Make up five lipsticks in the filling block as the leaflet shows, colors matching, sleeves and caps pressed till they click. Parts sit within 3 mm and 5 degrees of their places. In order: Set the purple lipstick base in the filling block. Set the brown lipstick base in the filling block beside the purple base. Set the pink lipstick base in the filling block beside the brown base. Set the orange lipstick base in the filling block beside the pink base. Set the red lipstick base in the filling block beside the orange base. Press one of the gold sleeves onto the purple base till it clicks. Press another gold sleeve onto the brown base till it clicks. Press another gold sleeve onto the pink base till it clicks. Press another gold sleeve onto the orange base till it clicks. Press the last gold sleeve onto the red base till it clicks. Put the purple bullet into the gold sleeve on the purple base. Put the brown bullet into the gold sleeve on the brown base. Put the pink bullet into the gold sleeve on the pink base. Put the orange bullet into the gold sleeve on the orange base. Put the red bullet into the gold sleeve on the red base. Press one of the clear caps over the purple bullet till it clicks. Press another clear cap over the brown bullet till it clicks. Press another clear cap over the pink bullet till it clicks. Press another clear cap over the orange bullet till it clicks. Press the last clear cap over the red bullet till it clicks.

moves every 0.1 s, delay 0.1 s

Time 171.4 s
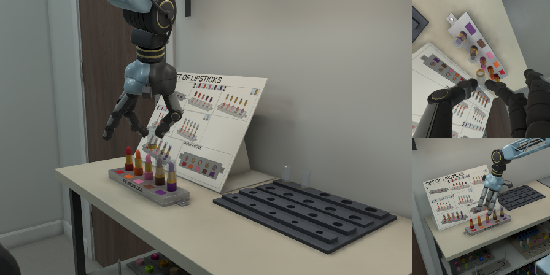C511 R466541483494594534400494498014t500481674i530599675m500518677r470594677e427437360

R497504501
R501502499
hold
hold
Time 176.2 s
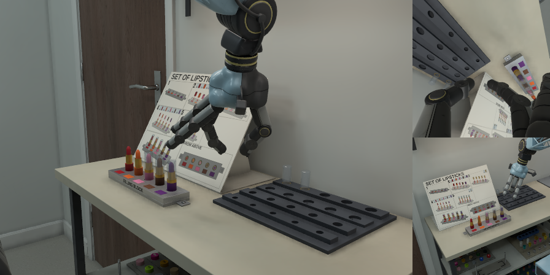C511 R517544452495594535400494504027t500473676i530625657m500523678r470624658e435437361

R566508510499503500500
R562510523
R555512533500503499500
R547514538
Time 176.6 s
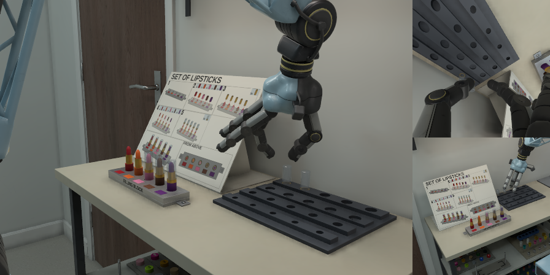C511 R540546456495594534401492507027t500473676i530625657m500523678r470624658e454441371

R537515536500502498500
R526516530
R515514520501502499500
R506510509
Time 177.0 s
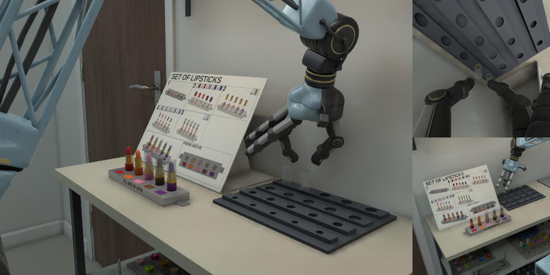C511 R556552469497594534401493509027t500473676i530625657m500523678r470624658e470448382

R500505503
hold
hold
hold
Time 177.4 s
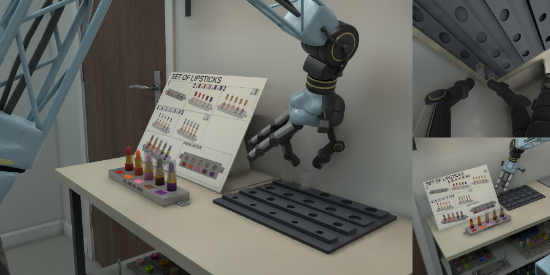C511 R557555472497594535401493511027t500473676i530625657m500524678r470624658e472450384

hold
hold
R500508500
R500515500
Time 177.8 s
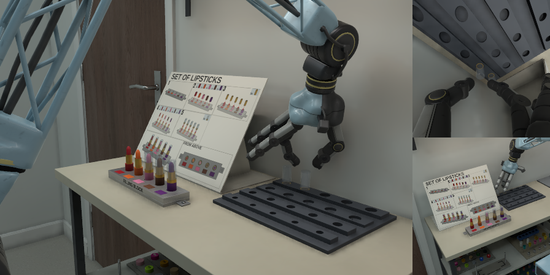C511 R557555472498594535401494511027t500473676i530625657m500524678r470624658e472450384

R501519500
R500516499t500503500m500498500
R500512499t500506500m500495500
R499507500t500506500m500495500
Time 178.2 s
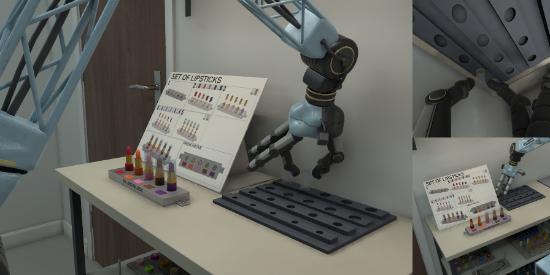C511 R557562472498594535401494511025t500474676i530625657m500523678r470624658e474451385

Rt500506500m500495500
R500501500t500502499m500499499
Rt500513494i500496503m500480491r500499501
Rt500526487i500493506m500462479r500495504
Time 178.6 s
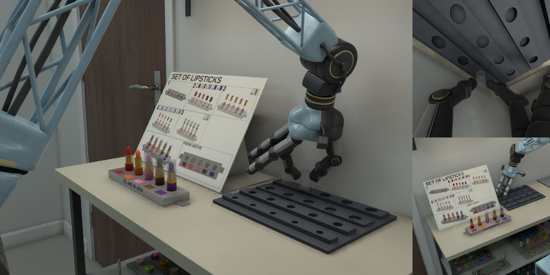C511 R557563472498594535401494511018t500479676i530625657m500520678r470624658e475451385

Rt500534482i500493506m500451469r500492507
Ri500492506r500492507
Rt500532483i500492506r500492506
R500487500i500492506r500492506
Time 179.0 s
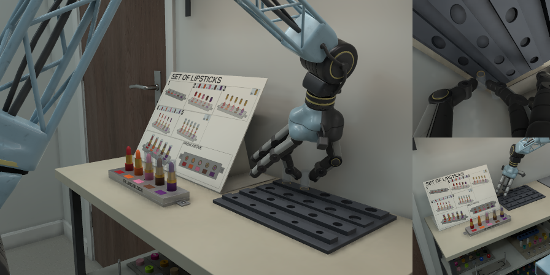C511 R557564472498594535401494511014t500481675i530615664m500518677r470616665e475451385

R500465500i500492505
R496447494500499500500i500492505r500499501
R489445482500498500500i500492505
R473454477500497500500i500492505r500499500
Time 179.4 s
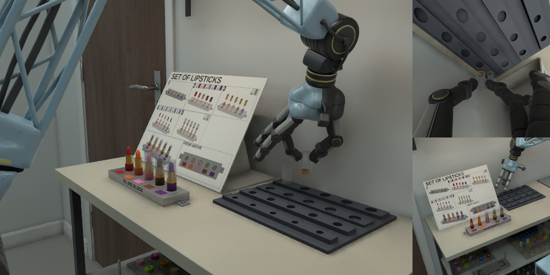C511 R557552471498594535401494510014t500481675i530607670m500518677r470609670e471449382

R453466482500496500500
R437478496r500498501
R431487508499497500500i500499500r500495503
R430492517499497501500r500494504
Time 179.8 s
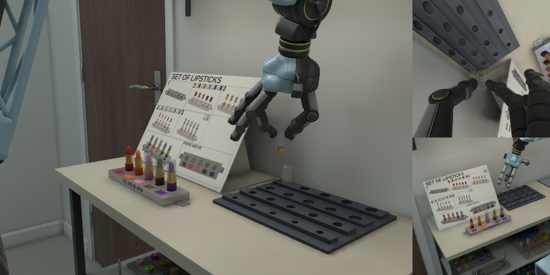C511 R537537465497594535400494506014t500481675i530599675m500518677r470607671e455442372

R431495524
R433497526500498501500i500497501r500498501
R432498529r500501499
R434500529500498501500
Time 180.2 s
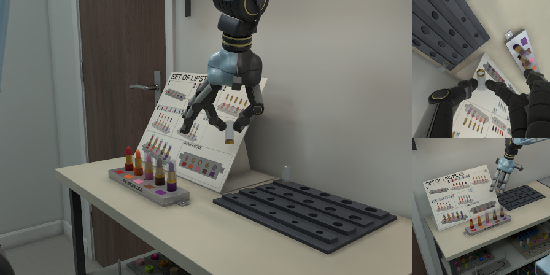C511 R510535473496594534400494503014t500481675i530597675m500518677r470601674e441438367

R434501529500497501500i500498501r500499500
R435502529
R434503529500498500500r500497502
R437505527500498500500r500496502
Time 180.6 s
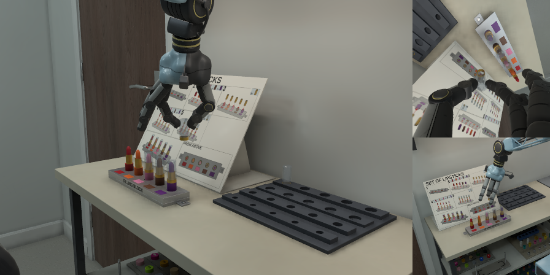C511 R483535484495594534400494501014t500481675i530595676m500518677r470601674e433437364

R440507523500497501500
R450510517r500499500
R461513512500498501500r500499500
R476514507501498500500
